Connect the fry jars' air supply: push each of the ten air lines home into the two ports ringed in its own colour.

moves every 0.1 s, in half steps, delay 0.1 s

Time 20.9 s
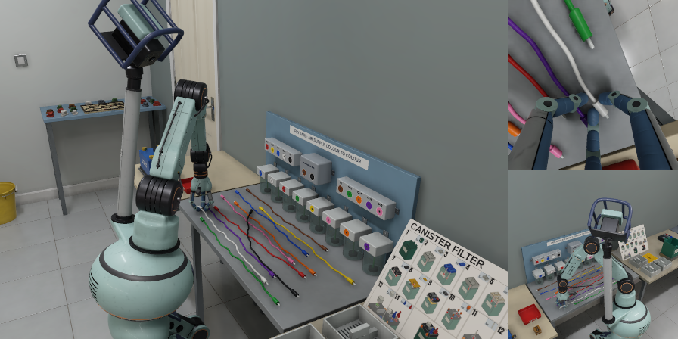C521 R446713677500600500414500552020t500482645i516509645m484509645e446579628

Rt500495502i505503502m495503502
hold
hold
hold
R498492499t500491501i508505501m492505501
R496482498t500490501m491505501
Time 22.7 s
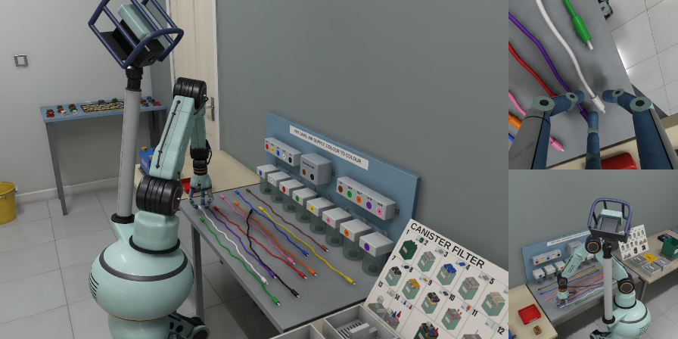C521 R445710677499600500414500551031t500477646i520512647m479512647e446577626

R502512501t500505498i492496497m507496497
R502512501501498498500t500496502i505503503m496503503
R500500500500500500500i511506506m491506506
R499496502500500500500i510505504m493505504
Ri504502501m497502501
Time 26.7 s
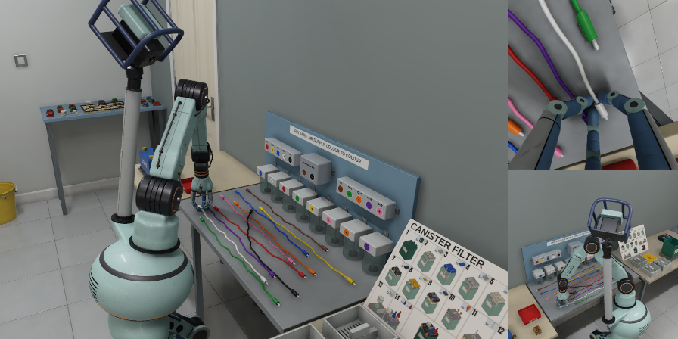C521 R447713677500600500413500549013t500492647i515508647m483510647e446578627

Rt500506500
Rt500508496i489494495m510494496
Rt500524482i469482477m530483479
Rt500535467i457474455m542476458
Rt500536466i457473451m537479459
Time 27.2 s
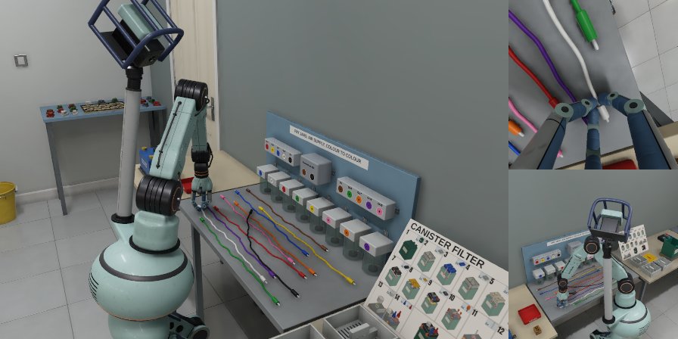C521 R446713677500600500413500549000t500499645i511508646m492505642e446579627

Rt500531473i462476461m531482470
Rt500526479i467478470m525484478
Rt500521484i473482478m520488485
R500498500t500518488i476484483m516490489
R500488500
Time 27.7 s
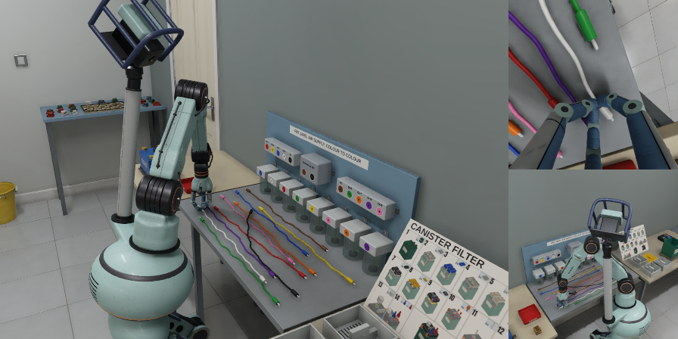C521 R446713677500600500413500549000t500499645i511508645m493504642e446579627

R499474502t500519487
R499462502
R499456502
R499460502
R499472502
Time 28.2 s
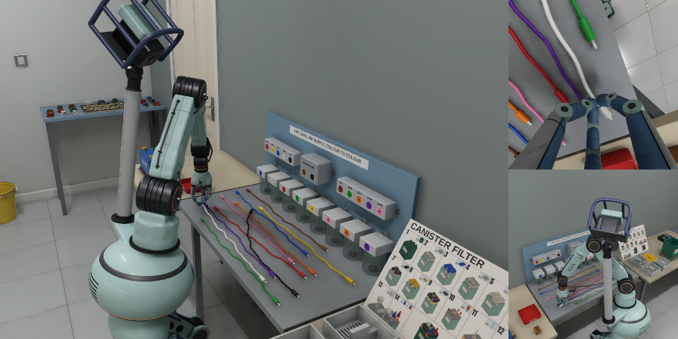C521 R446704677500600500413500549000t500499646i511508646m492504642e445574622

R499486502
hold
hold
hold
hold
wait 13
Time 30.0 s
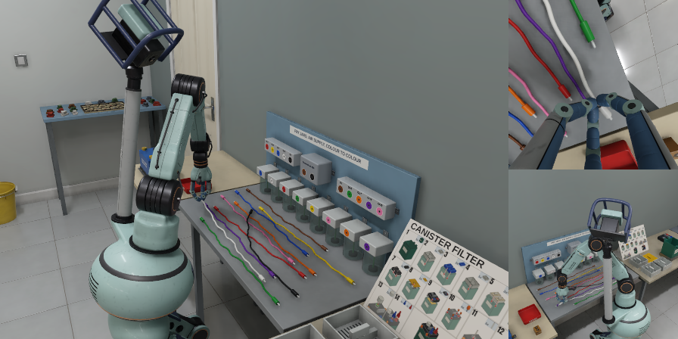C521 R446702677500600500413500549000t500499646i511508646m492504642e445573621

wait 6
R508486502500504500500
R517472502500508500500
R526474502500520500500
R535482502500532500500
R538488504500536500500
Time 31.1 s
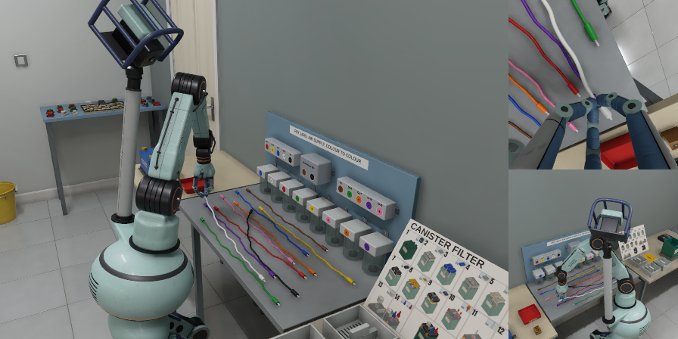C521 R452697678500600500421500562000t500499646i511508646m492504642e447571618

R538492504500536500500
R538494504500538500500
R538496504501536498500
R540496505503536499500
R540496505502538501500
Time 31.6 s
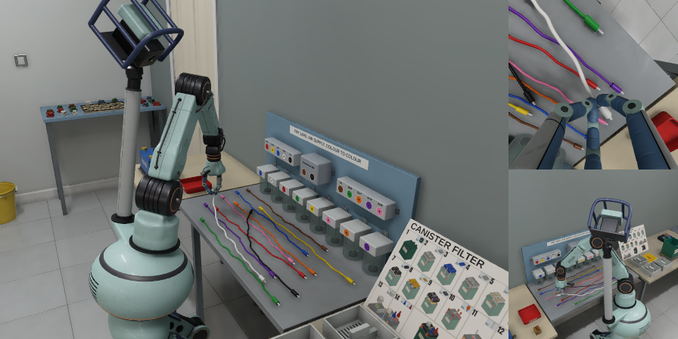C521 R462695679500600501447499585000t500499646i511508646m492504642e450572617

R541496503500538500500
R540494505501536498500
R538494504501536498500
R538496504501536498500
R538496504503536499500
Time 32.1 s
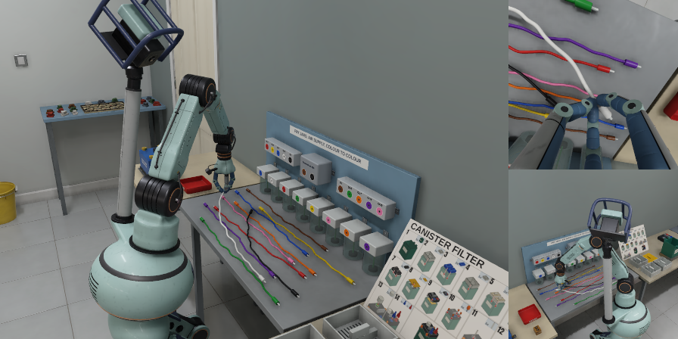C521 R474694680501600502480498598000t500499646i511508646m492504642e454573616

R538496504502536501500
R540496505500538500500
R540496505501536498500
R540496505501536498500
R538494504501538498500
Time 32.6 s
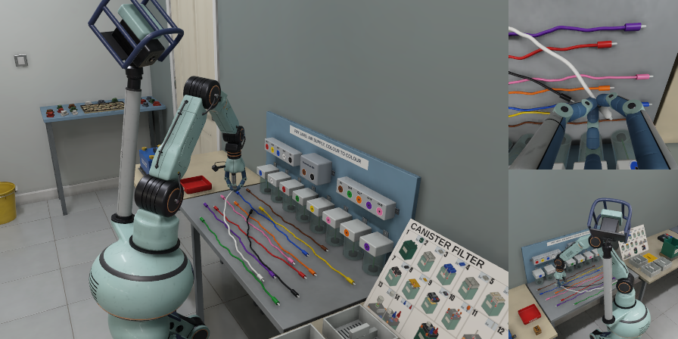C521 R485693681502600503515497599000t500499646i511508646m492504642e458575617

R538496504501536498500
R540496505501536498500
R538496508501536498500
R538498508500536500500
R541500512500534500500
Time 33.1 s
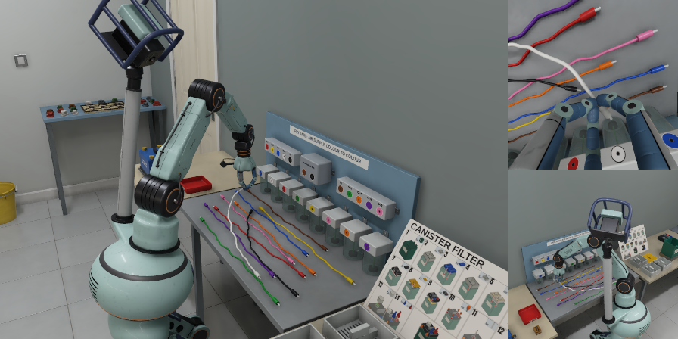C521 R495691683504600502548496588000t500499646i511508646m492504642e462578618

R543502517501530498500
R540504518501516498500
R534506517
R521504513
hold
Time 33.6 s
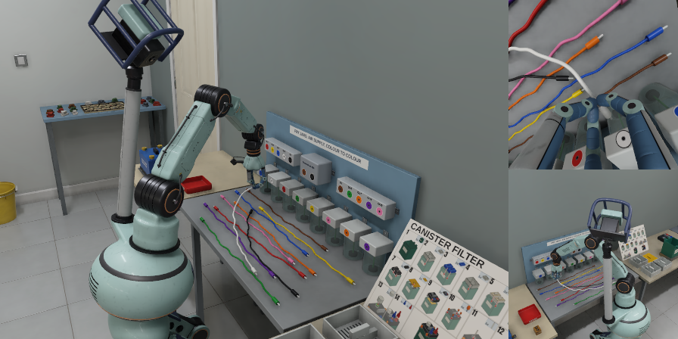C521 R505693687505600502559496580000t500499646i511508646m492504642e466583622

hold
hold
hold
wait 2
R500498500500502500500
hold
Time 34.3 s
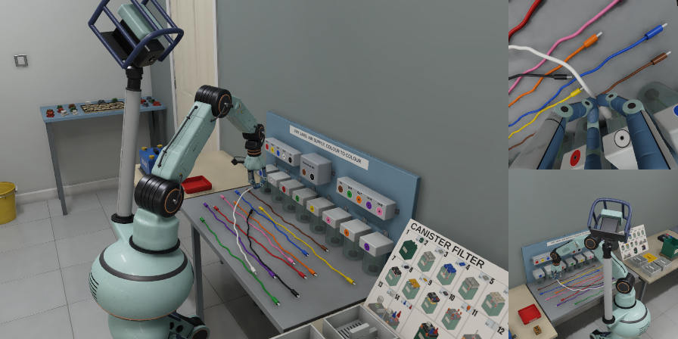C521 R505692687505600502559495580000t500499646i511508646m492504642e466583622

R500500500
hold
Ri475484482
hold
R504496502
R512488504
R515484505501502503500
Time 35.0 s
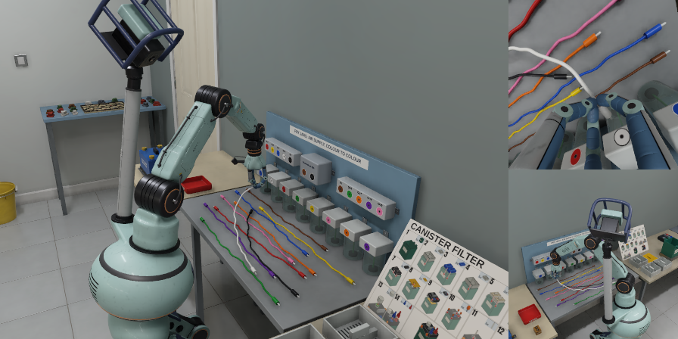C521 R506691688505600502560495580000t500499646i511508646m492504642e466583622

R515484505501504503500
R513488506
R505494503
hold
hold
